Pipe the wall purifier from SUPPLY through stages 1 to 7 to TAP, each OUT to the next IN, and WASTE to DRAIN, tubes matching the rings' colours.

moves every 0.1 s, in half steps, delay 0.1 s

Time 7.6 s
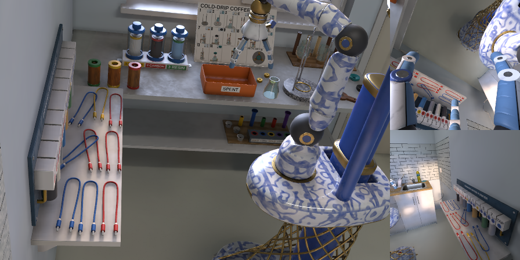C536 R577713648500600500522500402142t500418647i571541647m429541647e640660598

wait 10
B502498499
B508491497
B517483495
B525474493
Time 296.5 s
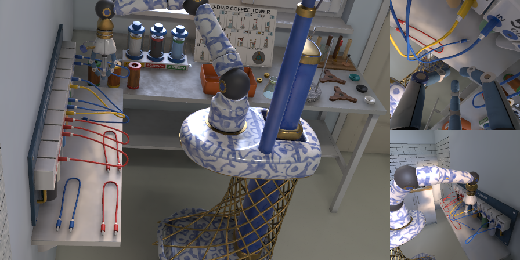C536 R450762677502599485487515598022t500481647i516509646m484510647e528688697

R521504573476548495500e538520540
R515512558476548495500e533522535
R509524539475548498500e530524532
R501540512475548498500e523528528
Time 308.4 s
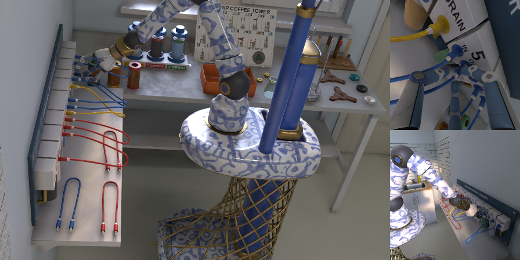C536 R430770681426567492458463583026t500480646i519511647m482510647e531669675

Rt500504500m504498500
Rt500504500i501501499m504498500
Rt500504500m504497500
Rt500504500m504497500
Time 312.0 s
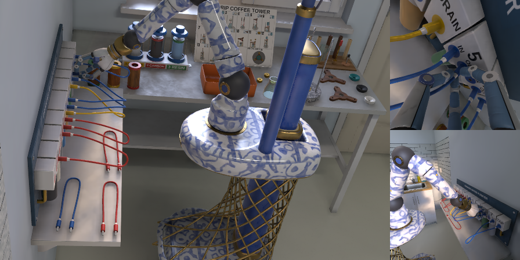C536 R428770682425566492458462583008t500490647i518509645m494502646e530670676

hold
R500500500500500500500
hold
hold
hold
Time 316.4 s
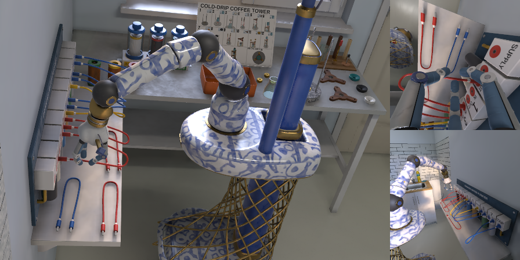C536 R454764548482598500403482514023t500480646i516510646m483510647e530680592

R483604471502486489500
R479622488500488490500
R477618499498490492500
R480600501499492494500
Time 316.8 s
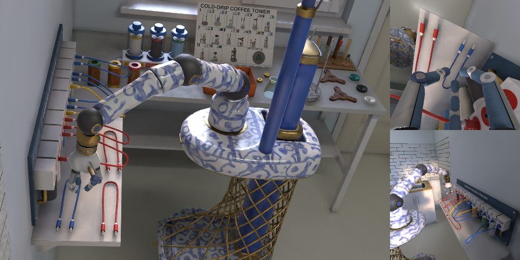C536 R452785539492600501400492503023t500480646i516510646m483510647e519698586

R486572501499496496500
R490548502500498498500
R494528501500498498500
R498514500500498500500
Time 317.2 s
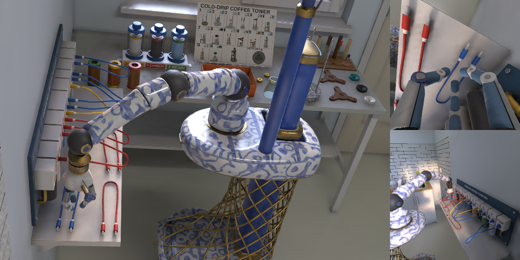C536 R449802539496600500400496499023t500480646i516510646m483510647e513710585

hold
hold
R496508501
R494518501500498502500
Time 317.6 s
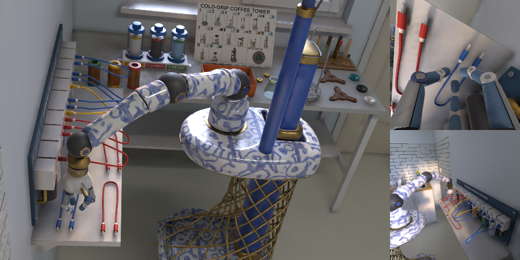C536 R449803539496600500400496498023t500480646i516510646m483510647e512712585

R492526502500496502500
R492526502499494502500
R494526501
R496524501
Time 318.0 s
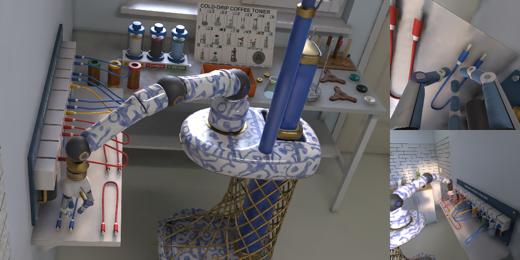C536 R447808539495600500400495496023t500480646i516510646m483510647e511715585

R498518500
R500516500t500502500i498499500m503498500
R500516500t500502499i497498499m504498498
R500514500t500508497i490494495m512493494
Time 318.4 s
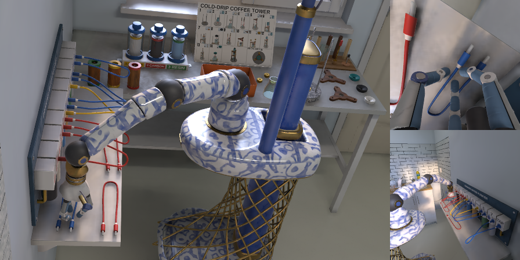C536 R447813540495600500400495495022t500481646i516510646m483509647e510718584

R498508500t500501500i499499500m502499499
Rt500506498i493495496m508496496
Rt500510495i487492492m513493492
R500506500t500514493i482490488m518490488
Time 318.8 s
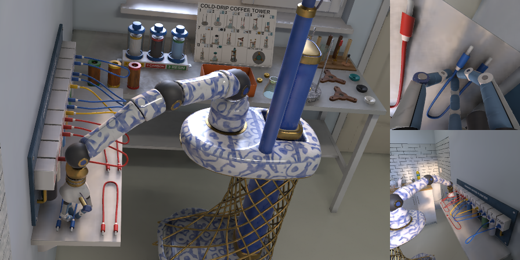C536 R447814539495600500400495495009t500486644i511506644m490506644e510719584

Rt500514493i483490489m516490489
hold
hold
Rm513490490
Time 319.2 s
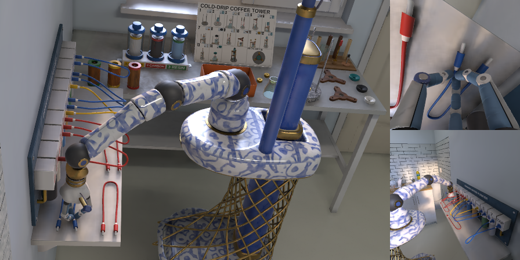C536 R447814539495600500400495495002t500488644i507505643m496505642e510719584

R500490498
R501466496i485490489
R504426491t500514493i484490489m514489490
R509388488
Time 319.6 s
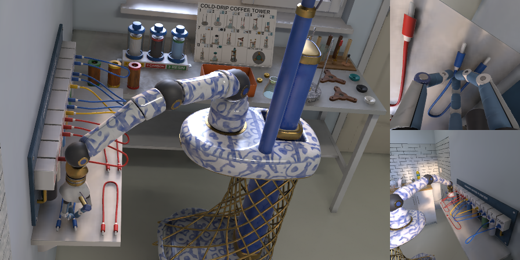C536 R447812539495600500400495495002t500488644i507505643m496505642e510717584

R511368485
R511364485500500498500t500515492i483490488m514489489
R516362488495502495500m515489488
R521362493489506490500
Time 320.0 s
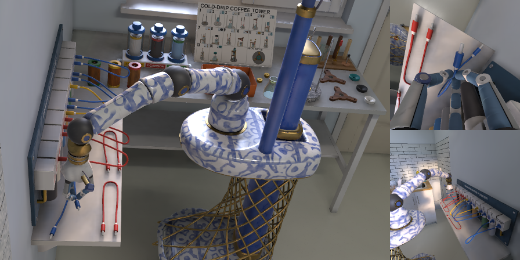C536 R448789536494600499400494495002t500488644i507504643m496505643e514705586

R524364498485510487500
R527366502480510486500
R531366503478510485500
R532366505477512483500
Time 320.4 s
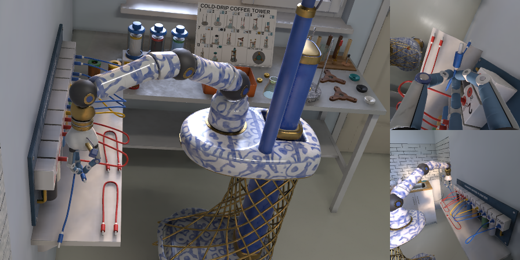C536 R454757534502599488400502501002t500488644i507504643m496505643e517692592

R530368505479512482500
R530366505480510484500
R537376508478512485500
R549392517478514485500
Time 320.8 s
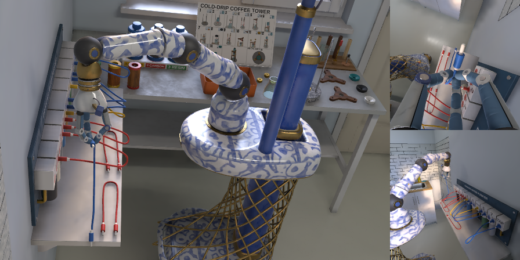C536 R461728535511596473401514508002t500488645i507504643m496505643e518684600

R563424531480514486500
R578460544485516487500e589406566
R588486553487516489500
R587498556489516488500
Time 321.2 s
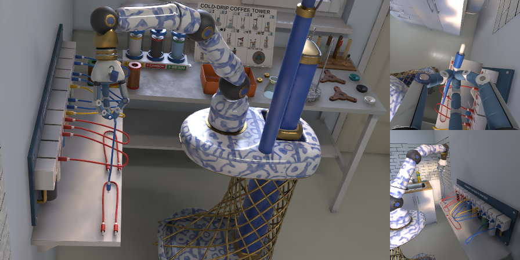C536 R474711540516589458404525516002t500488645i507504643m496505643e530667612

R578504554491514490500
R558504540494512493500
R541502525497508495500
R519502512
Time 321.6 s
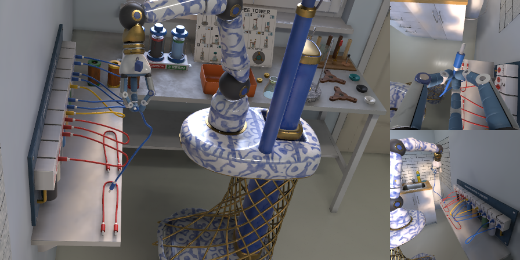C536 R489711550516585450408531523002t500488645i507504643m496505643e549656626

hold
hold
R500500500
hold
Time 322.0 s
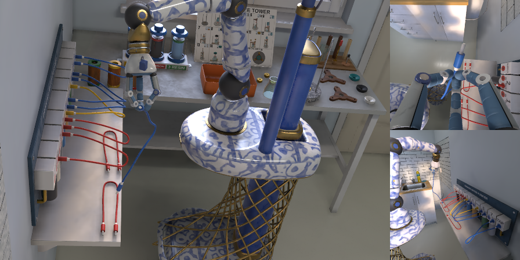C536 R492711552517584449409533525002t500488645i507504643m496505643e551655628

R503500505
R511500520500504498500
R519500537500510498500
R524498552500514498500
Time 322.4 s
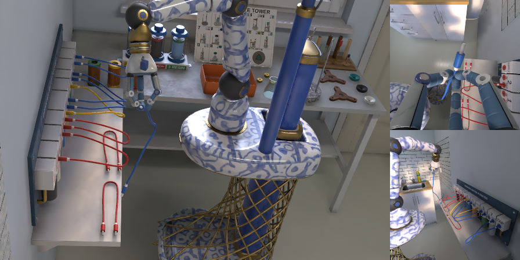C536 R493711554517584448410534526002t500488645i507504643m496505643e552654629

R526500566501518498500
R512500596505526497500
R498498624510532498500
R490498636512534497500
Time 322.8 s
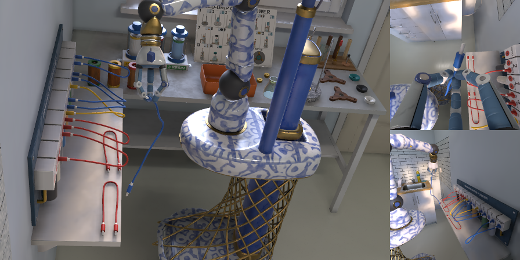C536 R497711568510584447415535539002t500488645i507504643m496505643e563652639

R487498639514534499500
R487500639514536499500
R487498639514536497500
R485498637516536496500
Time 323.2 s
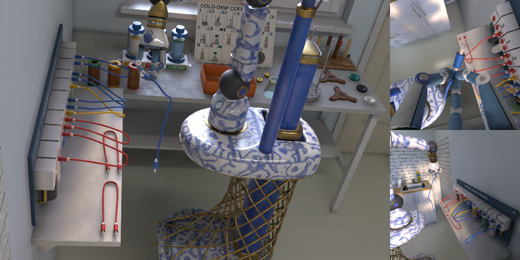C536 R495711598498588453428532562002t500488645i507504643m496505643e575652647

R485500637516536498500
R486500637514534499500
R487498639514534499500
R485498637516536498500
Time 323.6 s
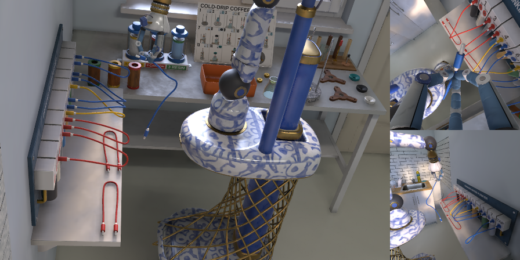C536 R491711627488592462447526581002t500488645i507504643m496505643e580653649

R485498637516536498500e488500501
R485498637514536499500
R485498637514536499500
R485498637516536498500
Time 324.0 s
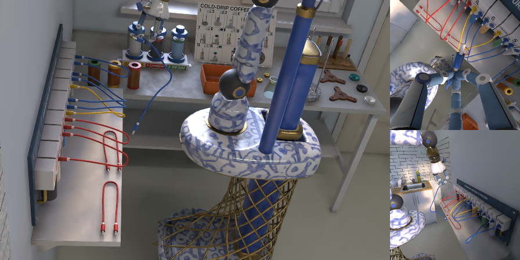C536 R488711656481595475470519594002t500488645i507504643m496505643e578652649

R480500634516536496500
R469500622514532499500
R447500600512528499500
R416500565510520500500
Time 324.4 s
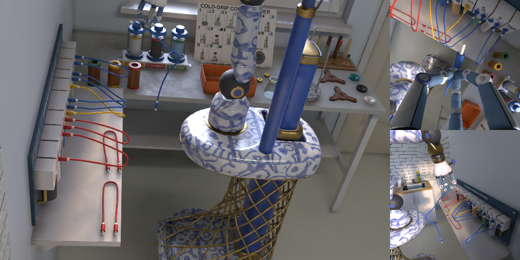C536 R484711684478597489495511599002t500488645i507504643m496505643e566652647

R384502533508514500500
R367504512506510501500
R371510503504506501500
R397526497504504501500
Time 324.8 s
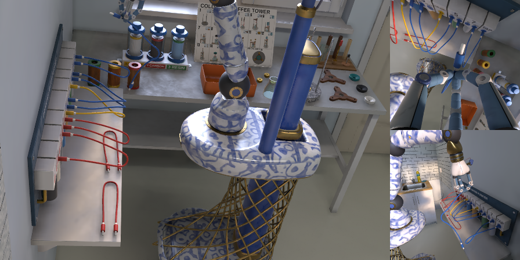C536 R462711694478597496507506600002t500488645i507504643m496505643e541657647

R428542492
R462558486
R486570485500500502500
R497574478
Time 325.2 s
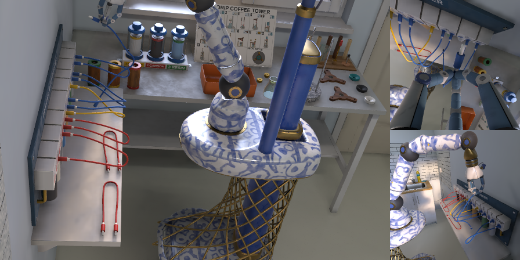C536 R447720693478598498509504599002t500488645i507504643m496505643e527663647

R501574467
R501570451
R500566436
R499564424
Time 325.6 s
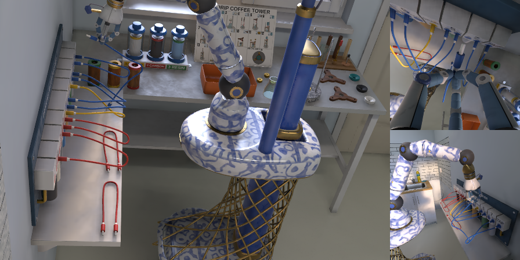C536 R446736686477597498509505599002t500488645i507504643m496505643e529662644

R499562418
R501562416e504498464
R501562414
R499562414
